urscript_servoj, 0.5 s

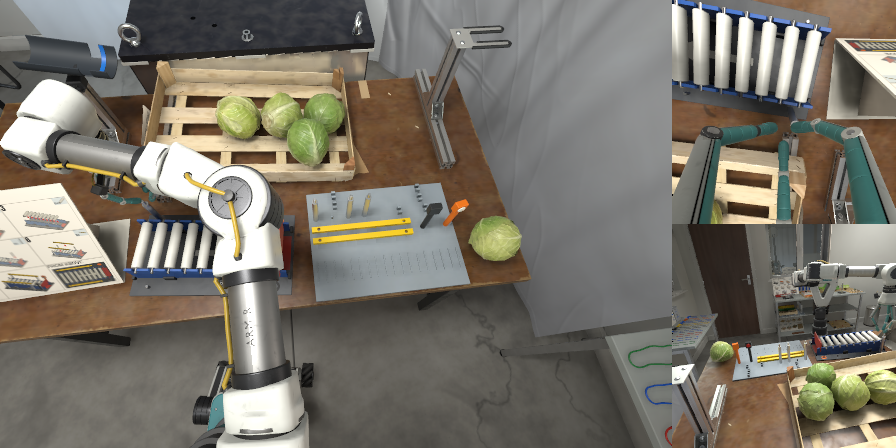R joints 110 -5 -95 74 103 -85 6, 608 199 159, 2 3 -100, 31 95 3, 22, tips 0 -17 198, 15 9 198, -15 8 199. Torso joints 254. Base. Camera 227 -262 868, 41 -2 -91, 3 -100 3
servoj([1.9114, -0.0808, -1.6606, 1.2980, 1.7936, -1.4922, 0.1076])
rq_move(224)
set_thumb([0.000, -0.017, 0.198])
set_index([0.015, 0.009, 0.198])
set_middle([-0.015, 0.008, 0.199])
set_torso([0.254])
set_base([0.000, 0.000, 0.0000])

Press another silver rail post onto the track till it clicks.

servoj([1.9580, 0.2373, -1.6720, 1.5840, 1.8185, -1.5055, 0.0877])
rq_move(215)
set_thumb([0.000, -0.020, 0.199])
set_index([0.017, 0.010, 0.200])
set_middle([-0.018, 0.010, 0.199])
set_torso([0.253])
set_base([0.000, 0.000, 0.0003])
